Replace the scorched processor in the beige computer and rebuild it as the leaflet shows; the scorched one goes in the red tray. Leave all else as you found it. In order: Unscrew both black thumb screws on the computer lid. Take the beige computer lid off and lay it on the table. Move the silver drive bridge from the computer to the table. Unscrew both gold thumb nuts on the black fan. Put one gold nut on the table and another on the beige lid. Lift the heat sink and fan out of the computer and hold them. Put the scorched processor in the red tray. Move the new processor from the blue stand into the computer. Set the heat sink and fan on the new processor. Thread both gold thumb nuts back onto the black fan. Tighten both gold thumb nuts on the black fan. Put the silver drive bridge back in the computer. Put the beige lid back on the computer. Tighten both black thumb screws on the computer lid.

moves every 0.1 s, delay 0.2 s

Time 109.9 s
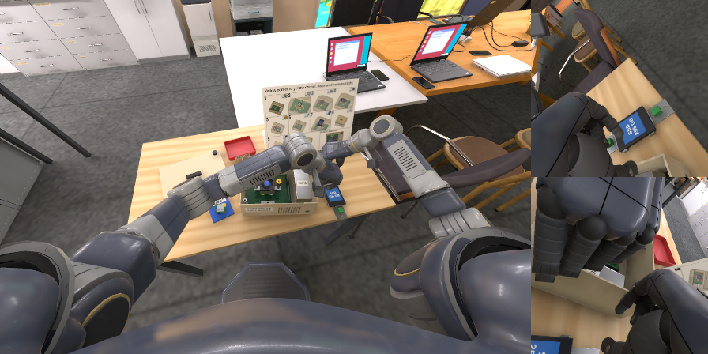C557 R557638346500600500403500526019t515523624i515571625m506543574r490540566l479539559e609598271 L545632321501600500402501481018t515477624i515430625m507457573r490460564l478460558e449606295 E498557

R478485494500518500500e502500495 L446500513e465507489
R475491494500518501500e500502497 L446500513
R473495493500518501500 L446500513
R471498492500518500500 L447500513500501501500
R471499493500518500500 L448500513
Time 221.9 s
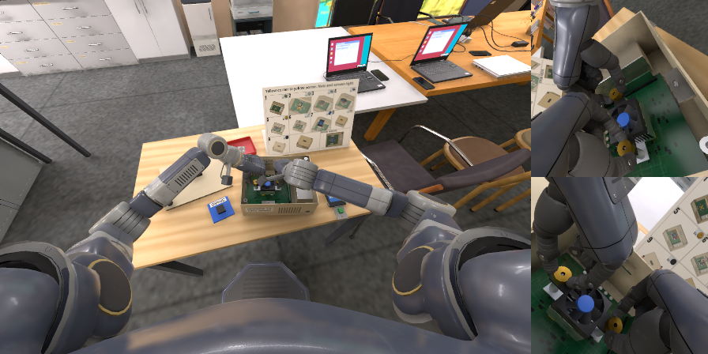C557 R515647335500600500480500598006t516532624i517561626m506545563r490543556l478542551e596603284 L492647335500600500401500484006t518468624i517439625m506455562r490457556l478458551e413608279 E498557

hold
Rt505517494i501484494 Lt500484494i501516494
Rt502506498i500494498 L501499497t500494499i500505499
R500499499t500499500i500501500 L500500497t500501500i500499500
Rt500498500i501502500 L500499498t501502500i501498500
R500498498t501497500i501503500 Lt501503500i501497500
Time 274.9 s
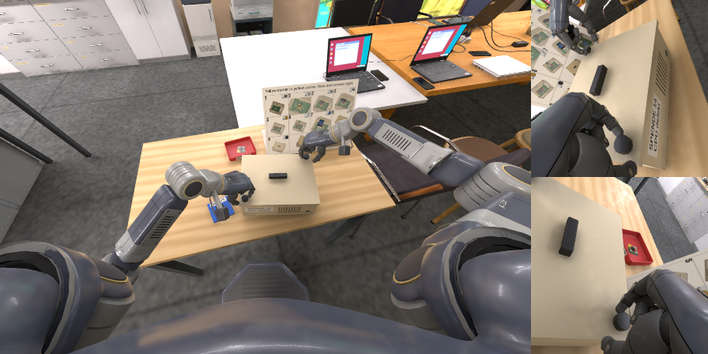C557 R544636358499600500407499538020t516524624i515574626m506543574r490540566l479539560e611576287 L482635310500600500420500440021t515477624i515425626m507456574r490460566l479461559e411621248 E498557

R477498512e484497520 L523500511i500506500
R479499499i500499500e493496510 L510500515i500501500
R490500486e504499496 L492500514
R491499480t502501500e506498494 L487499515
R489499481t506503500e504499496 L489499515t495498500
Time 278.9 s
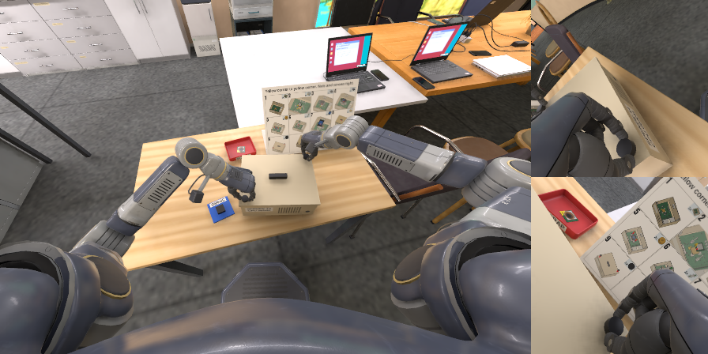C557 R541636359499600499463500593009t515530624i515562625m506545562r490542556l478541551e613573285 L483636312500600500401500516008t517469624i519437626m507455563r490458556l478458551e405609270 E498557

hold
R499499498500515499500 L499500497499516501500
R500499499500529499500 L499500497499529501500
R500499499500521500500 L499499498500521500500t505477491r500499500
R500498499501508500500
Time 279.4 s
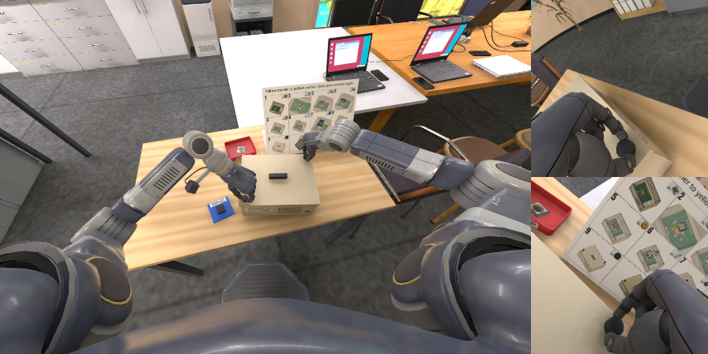C557 R541636359500600499489501599009t514530624i515562625m506545562r490542556l478541551e610577288 L483636312500600500409500542008t517469624i519437626m507455563r490458556l478458551e407605277 E498557

hold
hold
R499499498499515500500t506523492i504479492r500501499e491502510 L499500498500516501500
R499499498499528500500 L499500498500529501500
R499499499500521500500 L499499498500521500500
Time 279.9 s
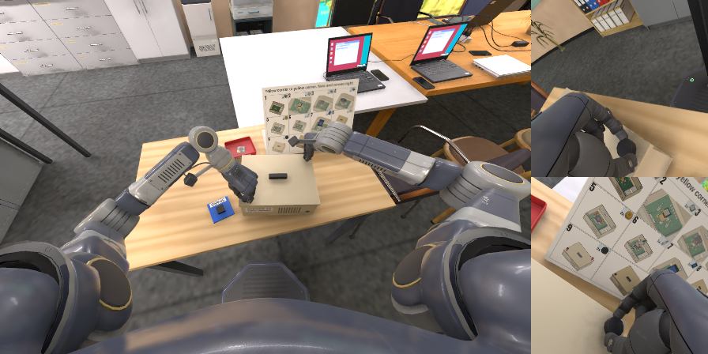C557 R541636359499600500505500600009t515530624i515563625m506545562r490542556l478541551e607578290 L484636312500600500417500556008t519469624i519437626m507455563r490457556l478458551e408603281 E498557

hold
hold
Ri502478491 Lt500477492
hold
hold
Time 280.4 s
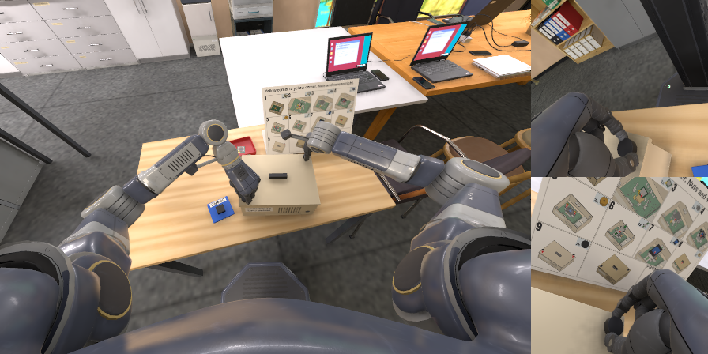C557 R541636359499600500523500597009t514530624i517562626m506545562r490543556l478541551e604580292 L484636312501600500428500570008t521469624i519437626m507455563r490457556l478458551e410601285 E498557

Rt508523491
R498499498
hold
hold
R498498498500516500500 L497500498500516501500e506489514
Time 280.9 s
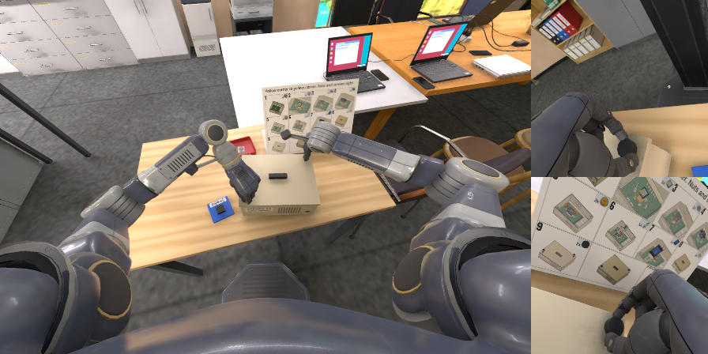C557 R541636359499600500523500597009t514530624i516562625m506545562r490543556l478541551e604580292 L484636312501600500428500570008t520470624i519438626m507455563r490457556l478458551e410601285 E498557

R498498498500529500500 L497500498500529501500e511478526
R498499498500521499500 L498500498500521500500
L498499498500507500500t499477492
L497499498
hold
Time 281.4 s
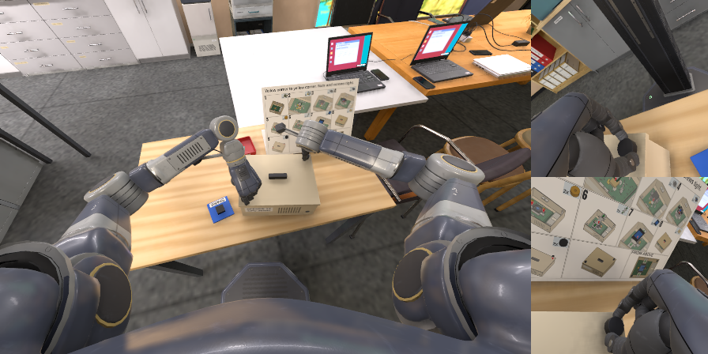C557 R541636358500600500549500587009t514530624i516562625m506545562r490543556l478541551e598582297 L484635312501600500450500587008t521469624i519438626m507455563r490457556l478458551e413595292 E498557

Rt507518495i503483494 Lt498482494i500518493
Rt502506499i500494499 L497500498t499494498i499506498
R498499498t500499500i500501500 L497501498t500501500i500499500
Rt500498500i499502500 L498500499t501502500i501498500
R499499498499497500500t500496500i500502500 L499499499500497501500t501503500i501497500
R500499499499481501500t500495500i500503500e515493490 L500499499500481500500t501504500i501496500
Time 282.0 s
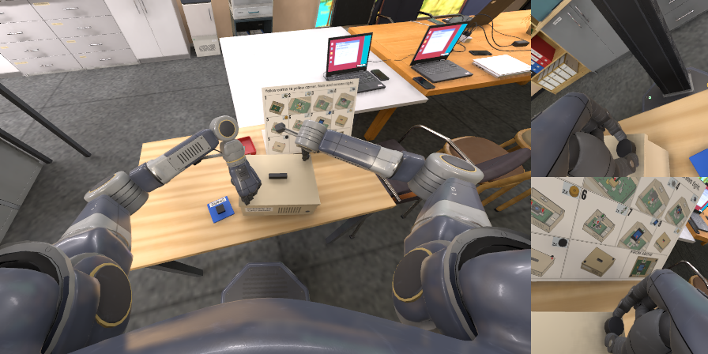C557 R541636359500600500549500587011t514529624i516565626m506545562r490543556l478541551e597582297 L483636312500600500450500587010t520471624i517436626m507455563r490457556l478458551e413595292 E498557

R500499499500464501500t501495500i500504499m500499505r500500503l500499502 L500500499500464500500t498505500i500495500m500501505r500502504l500502504
R500499498501456500500m500499506r500499504l501498505e529487476 L499500499500456500500t496504500i499496500m500501506r500501503l500501503e478518466
R500499498501455500500m500500506r500498507l500499504 L500499499501456500500t495502500i497498500m500500506r500502507l501502506
R501499499500458501500m500500506r500499504e519482484 L500499499501459500500t496501500m500500506r500500504l501500503
R501499500500462501500m500500506r500501503l500500502e513474493 L500499499500462500500m500501505r500500504l500500503
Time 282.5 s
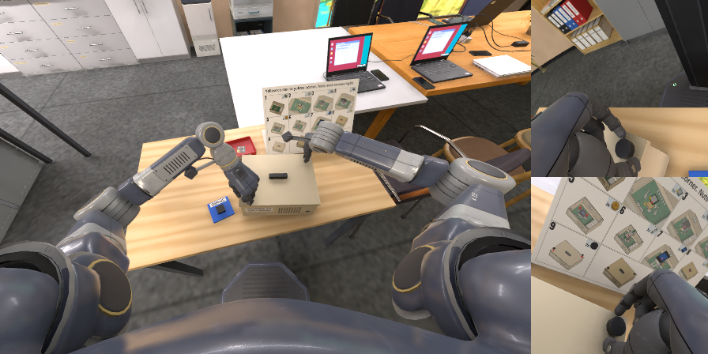C557 R541636358500600499497501600018t515524624i515570625m506544567r490542559l478540554e609577288 L483636312500600500413500548018t518476624i517430626m507456568r490458559l478460554e405603278 E498557

R501499500501465501500m500499504r500500502 L500500499500465500500r500500502l500500502
R501499500501467501500m500500502r500500502 L500500499500467500500m499500502r500500502
R501499500501467500500m500500501r500500502l500500502 L500500499500467500500
R500498500501466500500r500500502 L500500499500466500500r500500502l501500501
R499499499500464501500 L499500499500465500500
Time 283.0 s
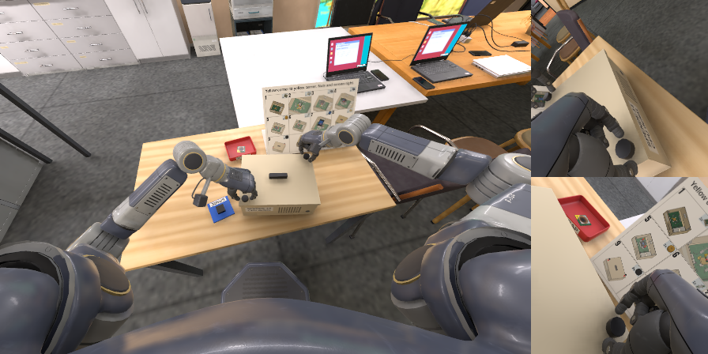C557 R541636359500600499429501571019t515523624i515571625m506543573r490541564l478540557e613570286 L483636312500600500403500475019t516477624i515430626m506457574r490459564l478460558e404613261 E498557

R499499499500462501500r500499501l501500501 L499499499500464500500r500501501
R499500499501459500500 L500499499500460500500l500500501
R499500499501462500500 L500499500500462500500
R499499499500477500500l500499501 L499499500501477500500
hold
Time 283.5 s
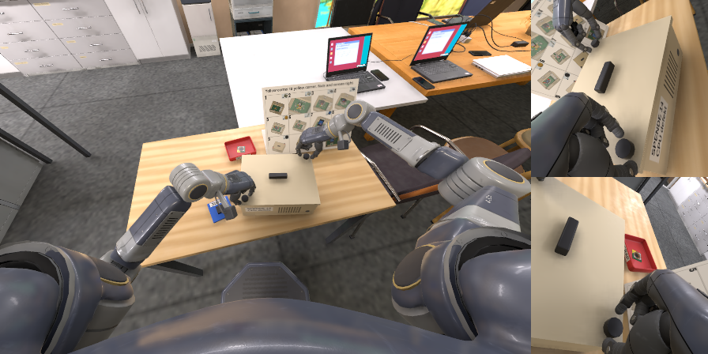C557 R541636359499600500401500513019t515523624i515571625m506543574r490541566l479540559e604578294 L484635312501600500438500422019t516477624i515430626m506456574r490460566l479460559e415623249 E498557

hold
hold
hold
hold
R501500499 L500501499
R501500499 Le498498504
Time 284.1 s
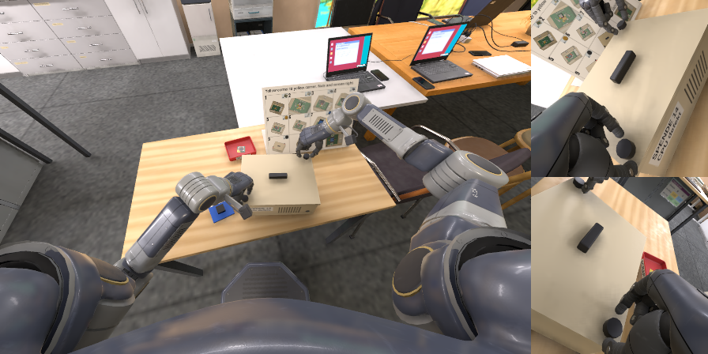C557 R541635359500600499400500501019t515523624i515571625m506543574r490540566l478539560e603578295 L483635312500600500448501414019t516477624i515430626m506456574r490460566l478460560e416624248 E498557

hold
hold
R500500499t500505500i499496500 L500500499t500495500i500506500
R501500499i500494500 L500501499
R501499499t501505499i501495499r500500499l501500499 L500500499i500506500
Rt500501500i500498500r500499500l501500500 L500498499t499496500i500506500
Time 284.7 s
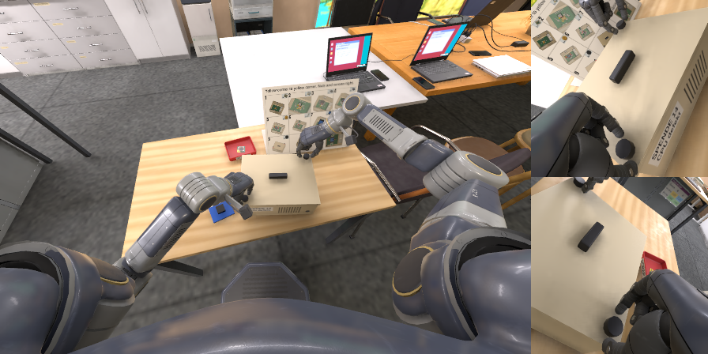C557 R541636359500600499400500501016t515525624i515569625m506543574r490540566l478539560e603578295 L484636312500600500448501415015t516475624i515432626m506456574r490460566l478460560e416624249 E498557

Rt500502500i500497500 Lt499496500
R500499499500502500500t500501501i499503501r500500501 L500499498500502500500t500497499i500505498
R500499499500511500500t500502500e507499493 L500500498500511500500t501489497i502513496m500500498r500500498l501500498
R500500498500522500500t500503500 L499500499500522500500t502481494i503521492m500500497r500500497
R500499498500532500500t500504499i500494499r500500499e519495481 L499499499500532500500t502478492i504522491l501500497
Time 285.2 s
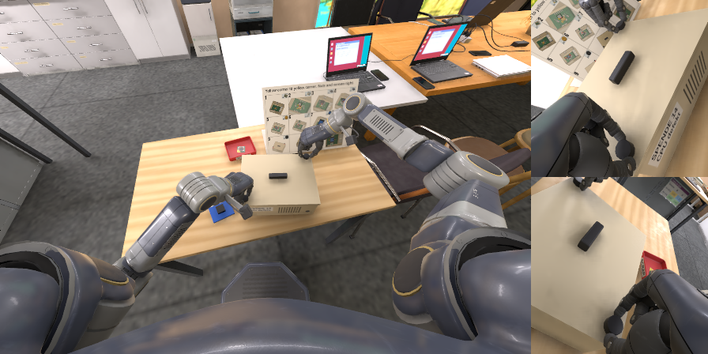C557 R542636359500600499400500504012t515529624i515567625m506543574r490540566l479539560e604578293 L484636312500600500445500416010t515472624i515436626m506456574r490460566l478460560e414623249 E498557

R499499499500538500500t501512497i502485496m500500498r500500497l500500498 L499499498500539500500t500478492i504523491m500500497r500500497
R499499499500538500500t502519494i503478493m500500497 L500499498500539500500m500500497r500500497l501500498
R500499499500534500500t503521493i503479493m500500497r500500497l501500497e510481494 L500499499500533500500t496480493m500500497l500500498
R499499499500521500500t505521493m500500497r500500497l501501497 L500499499500520499500i504523491m500500497r500500497l500500498
Rt507519493i503483494m500500497r500500497
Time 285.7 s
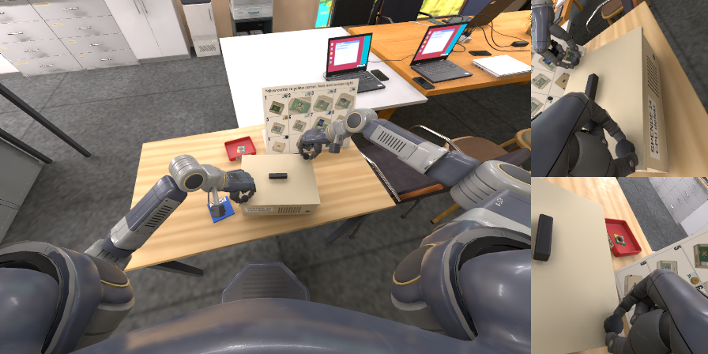C557 R542636359500600499425500566007t511531624i516564625m506543571r490540564l479539558e613572286 L484636312499600500405500470007t521469624i515438625m506456569r490460561l479460556e403612261 E498557

Rt509522492i503481493m500500497r500500497l500500498 Lt493480493i504523491m500500497r500499497l500499498
Rm500500497r500500497l500500498
Rm500500497l500500498 Lm500500497r500499498l500499498
Rt510521493m500500497r500501497l500501498
R500498499 Lt492480493m500499498r500499498l500499498
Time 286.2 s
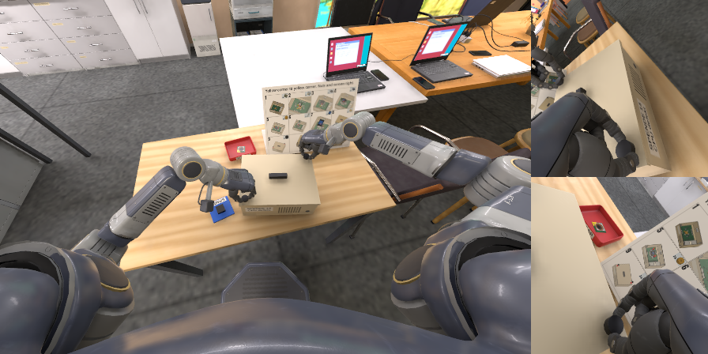C557 R542636359500600499429500571007t510531623i516563625m507543567r490540560l479539554e613571286 L484636312500600500403500476007t521469624i515438625m506456566r490459558l478459553e403611262 E498557

Rm500501497l500501498 L499498499
Rt510522492i502482493r499501499
Lt491480493i504524491m500500499r499498499
hold
Rt511522492i503482494m500501500r500501499l500501499
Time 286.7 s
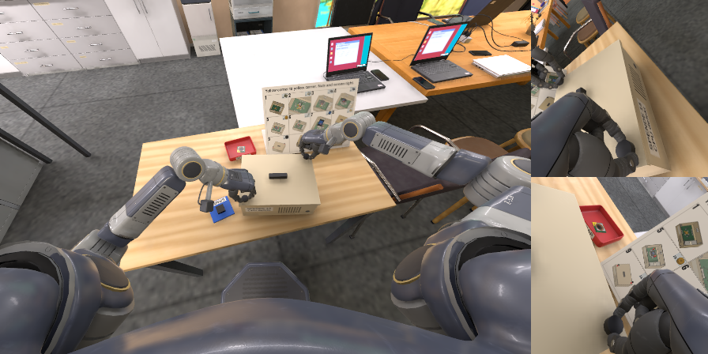C557 R542636359500600499429500571008t511531624i515563625m507544563r490541557l478541552e613571286 L484636312500600500403500476008t520469624i515438625m506455563r490458556l478458551e403611262 E498557

L499499499500511501500
L499499499500528501500t490480492i504524490
L499499500500530500500
L499498502500516499500
hold
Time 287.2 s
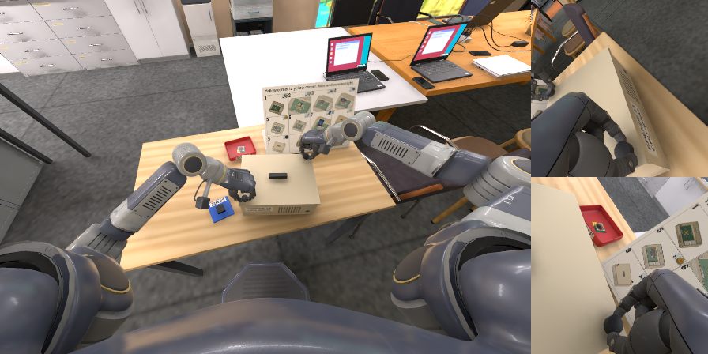C557 R542636359500600499429500571008t512532623i516564625m507545563r490542556l478542551e613571286 L484636311500600500400500501007t519469624i515440625m506455563r490457555l478458551e402607269 E498557

L499498503501501500500
Rt512522492r500501500
R499498499500507500500
R499498498500520500500 Lt489481493
R499498498500523500500
